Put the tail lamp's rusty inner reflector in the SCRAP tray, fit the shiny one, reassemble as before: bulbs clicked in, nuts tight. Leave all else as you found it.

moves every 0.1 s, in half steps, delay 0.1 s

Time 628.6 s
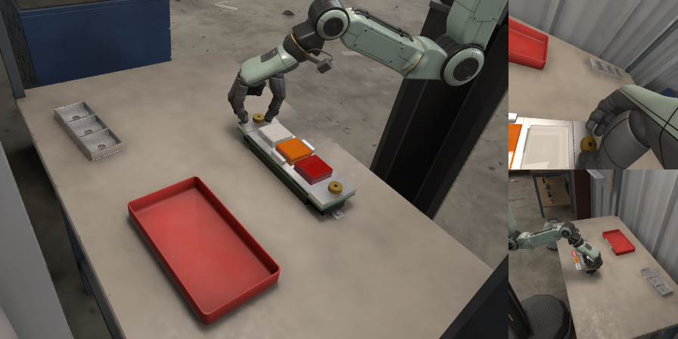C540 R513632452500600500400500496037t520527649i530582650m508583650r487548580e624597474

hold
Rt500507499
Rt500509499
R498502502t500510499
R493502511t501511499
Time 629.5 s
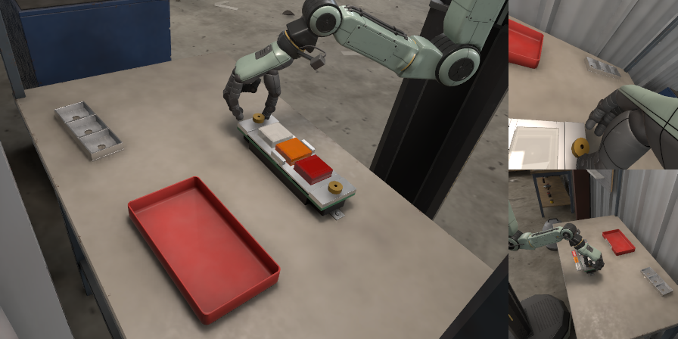C540 R509632455500600500400500496040t516524649i531583650m508583650r487548580e620597473

R469500489t504516497
R480500478t506510498
R490498475t505502500
R502498476t501493502
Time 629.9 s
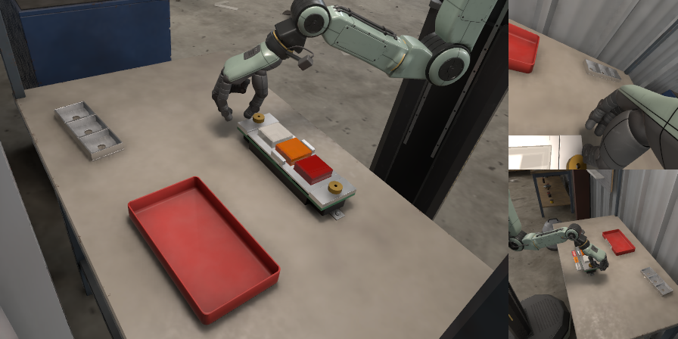C540 R504632452500600500400500495024t520540647i531583650m508583650r487548580e616597472

R510500479t499490502
R518500484
R523502488t499490502
R528502499t499489502
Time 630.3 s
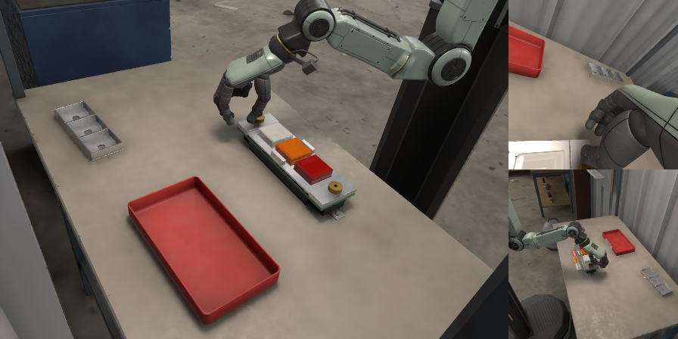C540 R506632448499600500400500496026t520538647i531583650m508583650r487548580e617597472

R531502509t498486502
R526502522t495486502
R517502530t493486501
R503500532t491492500
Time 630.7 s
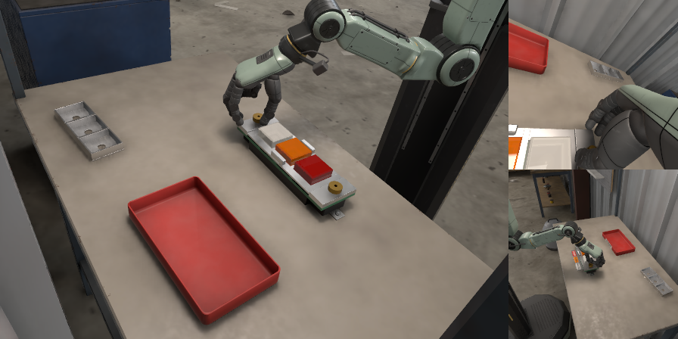C540 R511632450500600500400500496041t523523650i531583650m508583650r487548580e623597474

R489500529t492499500
R480500520t496503500
R477500512t499506500
R476500500t501507499
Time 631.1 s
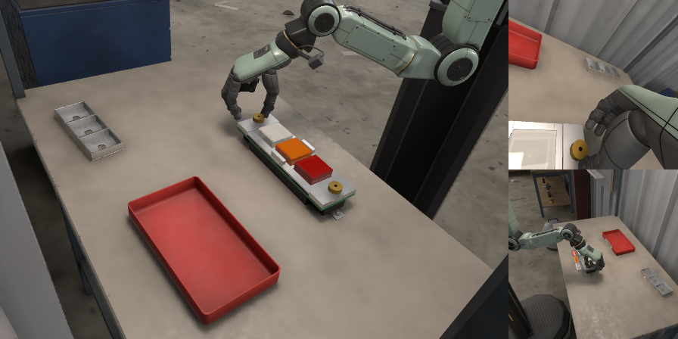C540 R508632455500600500400500496043t514520649i531583650m508583650r487548580e620597473

R475500490t503508499
R480498480t505510499
R486498473t508509499
R499500470t510507500
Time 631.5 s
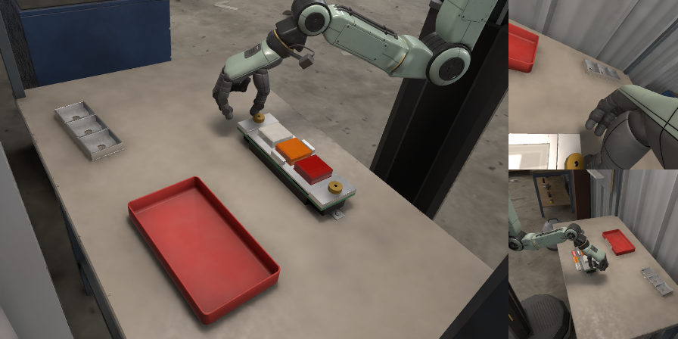C540 R503632453500600500400500495033t512531648i531583650m508583650r487548580e615597472

R513502471t510502500
R522502478t508498501
R527502486t506494501
R528502501t503492502
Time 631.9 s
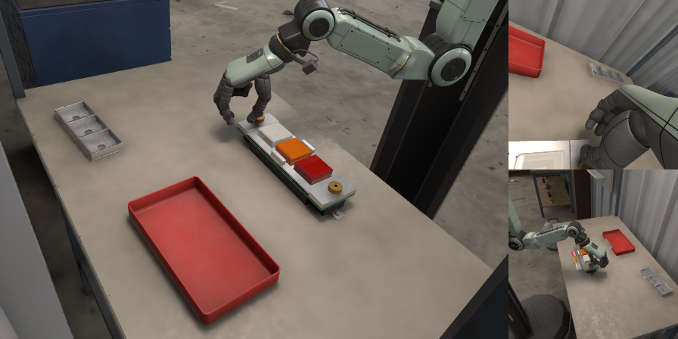C540 R506631448500600500400500495027t523537647i531583650m508583650r487548580e616597472

R527502509t500491502
R522502518t496490502
R518502526t494491502
R505502531t491492501
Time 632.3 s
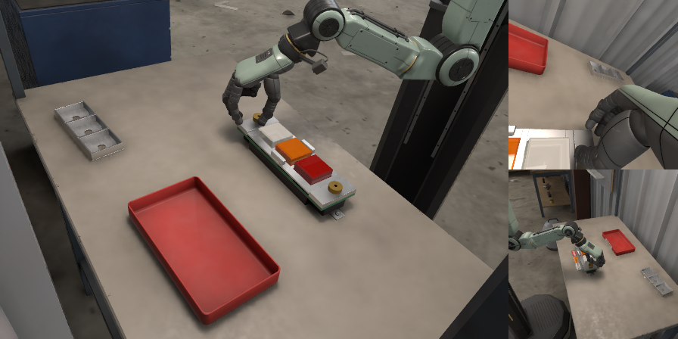C540 R511632449500600500400500496034t529530649i531583650m508583650r487548580e621597473

R491502529t489497500
R480502522t489503499
R475500514t492507499
R472498501t496510499
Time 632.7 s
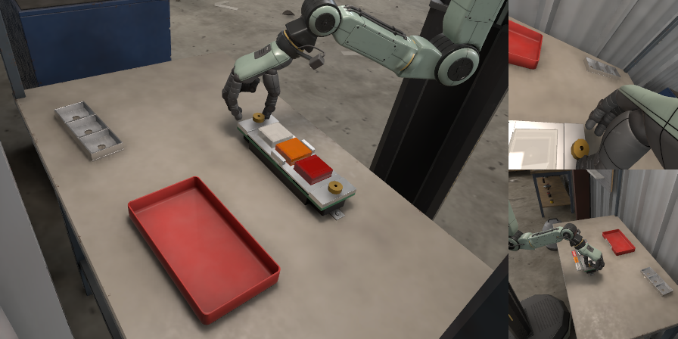C540 R508632455500600500400500496044t515520649i531583650m508583650r487548580e620597473

R475498492t501511499
R480498480t504510499
R488500473t507509499
R501500472t509506499
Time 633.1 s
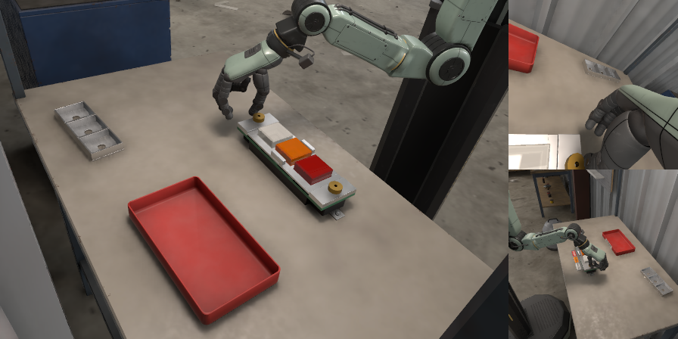C540 R504632452500600500400500495031t512533647i531583650m508583650r487548580e616597472

R511502473t509501500
R520502478t508497501
R527502486t506494502
R530502499t503492502
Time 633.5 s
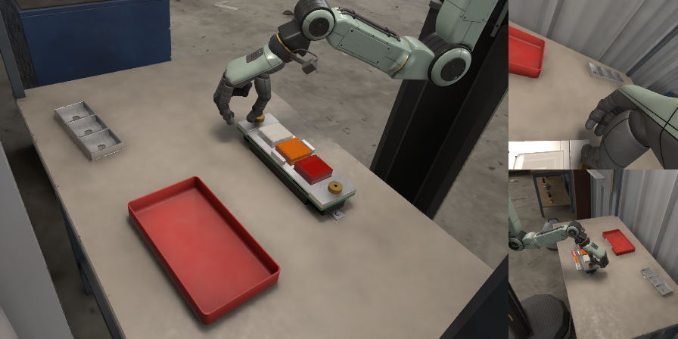C540 R506631448500600500400500495026t521538647i531583650m508583650r487548580e616597472

R529502509t500490502
R522502518t497489502
R516502524t494488502
R508502521t491491501
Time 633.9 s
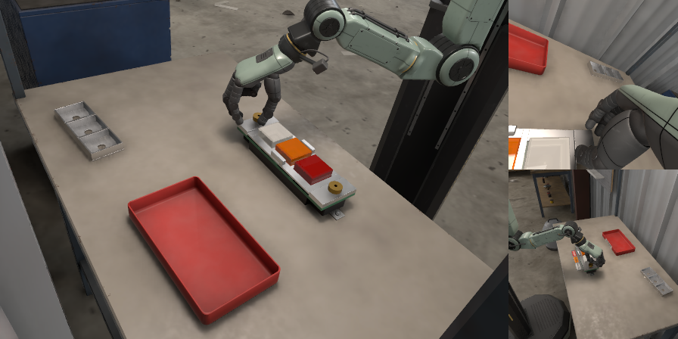C540 R511631449500600500400500496034t528530649i531583650m508583650r487548580e621597473

Rt489496500
Rt491501500
Rt493504499
Rt495507499
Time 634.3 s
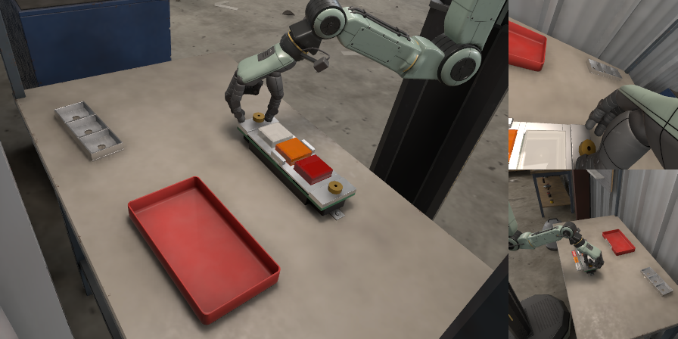C540 R511632452500600500400500496043t518521650i531583650m508583650r487548580e623597474

Rt497508499
Rt498509499
Rt500510499
Rt500511499
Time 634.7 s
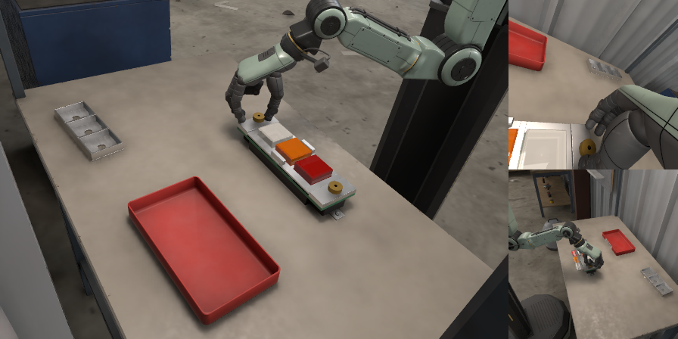C540 R512632452500600500400500496041t516523649i531583650m508583650r487548580e623597474

Rt501512498
R495500506t502512498
R489500515t502513498
R480498520t502513498
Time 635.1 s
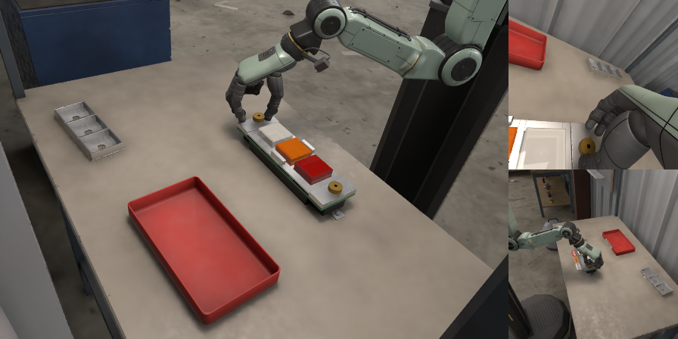C540 R512632452500600500400500496039t517524649i531583650m508583650r487548580e623597474

R472498516t503514498
R469498505t504514498
R470498493t506512498
R478500482t507508498
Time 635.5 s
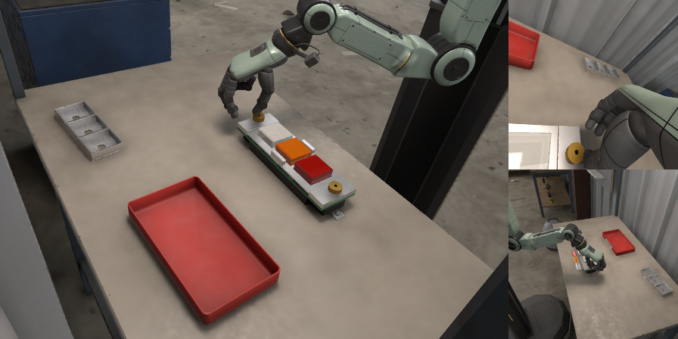C540 R506632456500600500400500495029t516535648i531583650m508583650r487548580e619597473

R486500475t506502500
R496500476t501494501
R504500476t499491502
R512500479t498492502
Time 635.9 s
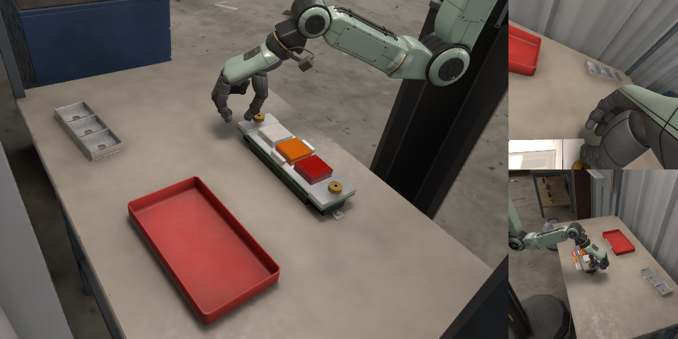C540 R504631450500600500400500496027t521537647i531583650m508583650r487548580e615597472

R522500484t498491502
R529502495t498490502
R532502505t498488502
R529502517t496487502
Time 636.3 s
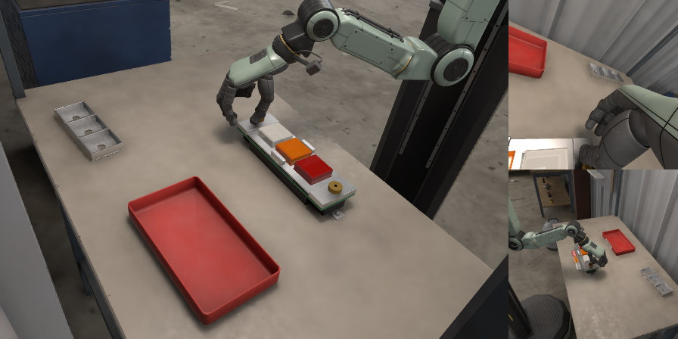C540 R509631447500600500400500496029t524535648i531583650m508583650r487548580e620597473

R520502526t493487501
R509502531t492492500
R495500532t492498499
R486500525t494503499
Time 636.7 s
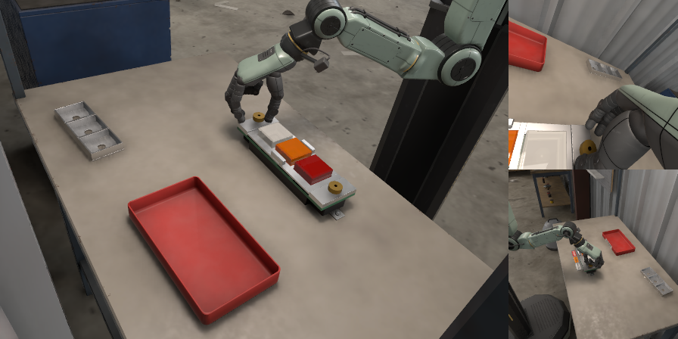C540 R511632452500600500400500496044t519520650i531583650m508583650r487548580e623597474

R478500516t497505499
R473500506t500507500
R474498496t502507500
R477498486t504508500
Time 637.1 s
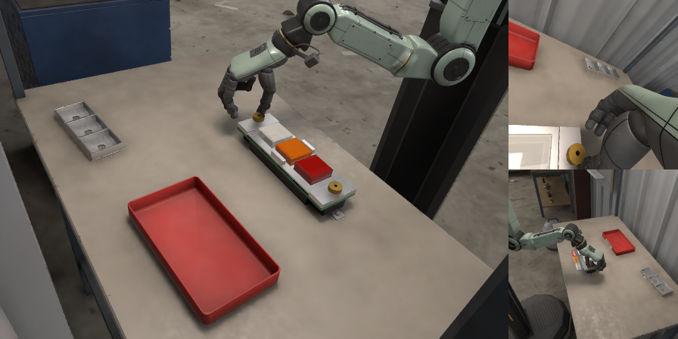C540 R506631455500600500400500496042t512522649i531583650m508583650r487548580e618597473

R484500476t507509499
R495500471t509508500
R505502468t511504500
R517502473t510499501
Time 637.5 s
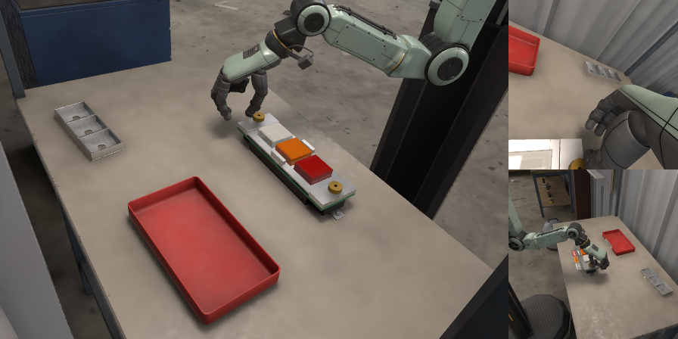C540 R504631450500600500400500495028t517536647i531583650m508583650r487548580e615597472

R526502482t507496501
R529502495t504493501
R530502505t501492501
R527502513t498491502
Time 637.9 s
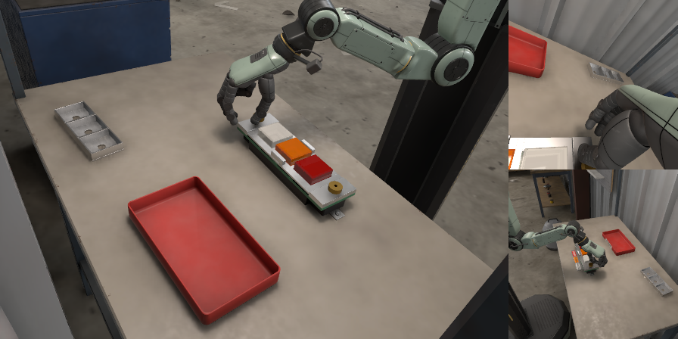C540 R508631448500600500400500495028t526536647i531583650m508583650r487548580e618597473

R520502522t495490502
R509502529t492491501
R497502532t490495500
R485502527t489501500
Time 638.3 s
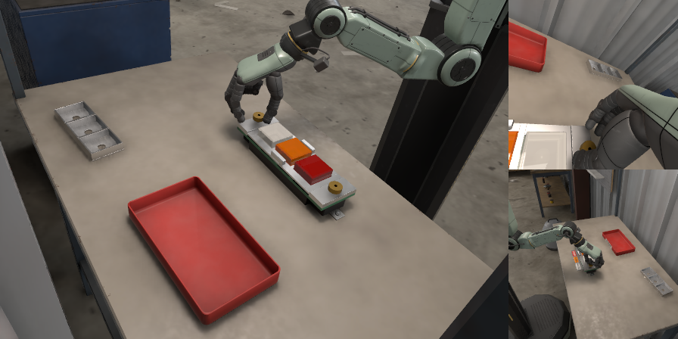C540 R511631452500600500400500496042t526522650i531583650m508583650r487548580e622597474

R476500520t491506499
R473500508t495508499
R474500494t500508499
R473500483t503507499
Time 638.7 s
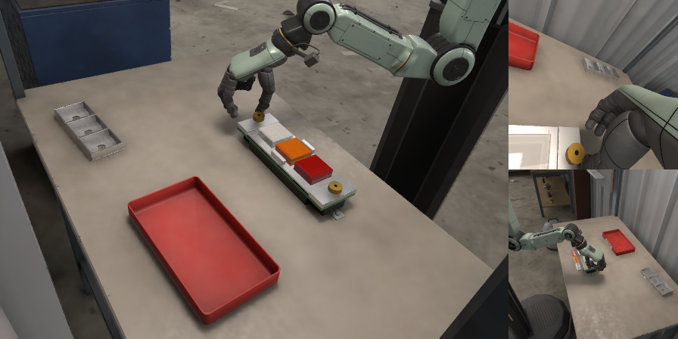C540 R506631455500600500400500496038t513526649i531583650m508583650r487548580e618597473

R472498477t505505500
R481500470500500500500t505502500
R499500464t503499501
R521500466
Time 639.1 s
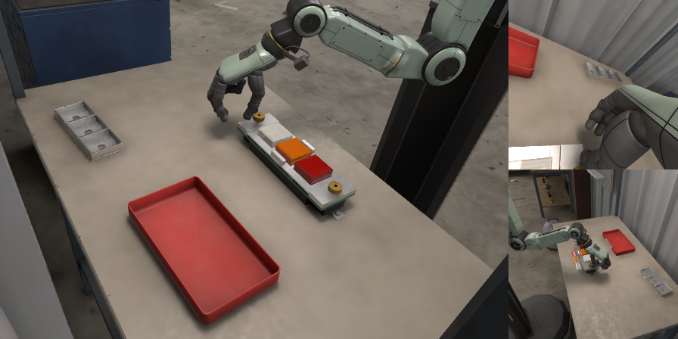C540 R502631448500600500400500495033t519531648i531583650m508583650r487548580e613597472

R536498475
R543500490
R544500506
R536500521
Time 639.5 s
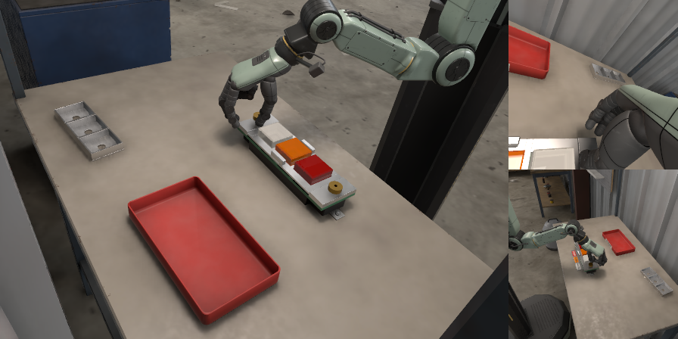C540 R511631446500600500400500495035t519529649i531583650m508583650r487548580e621597473

R525500536
R515500532
R510500517
R506500505500506500500
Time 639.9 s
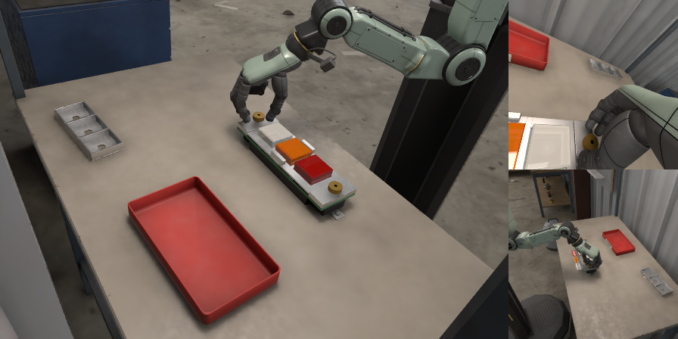C540 R515631452500600500400500495035t519529649i531583650m508583650r487548580e626597474

R502500498500520500500
R500500498500536500500
R498500500500548500500
R500500500500554500500
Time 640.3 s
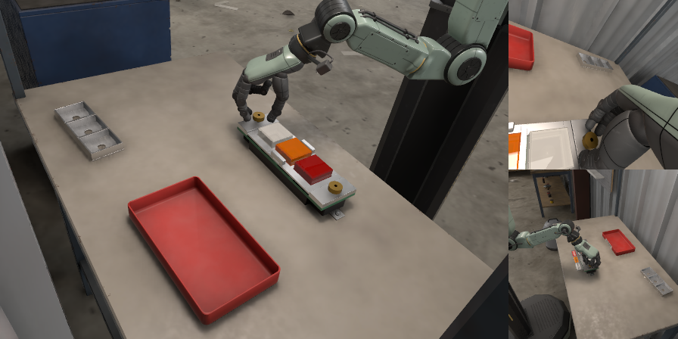C540 R515631452500600499401500515035t519529649i531583650m508583650r487548580e626597475

R500500498502548500500
R498500498502536498500
R498500500500518498500
hold
